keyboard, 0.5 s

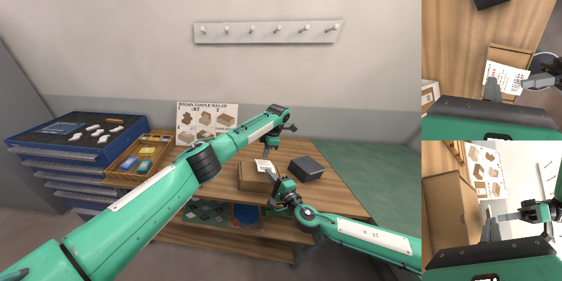R 253 467 435, -27 0 96, 1 -100 0, 0. L 263 439 523, -1 100 0, -13 0 -99, 0. Base. Camera 593, 0 56 83, 100 0 0

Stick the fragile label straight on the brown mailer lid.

R> d3 f27 s5 q2 x1 L> d1 f41 w5 i2
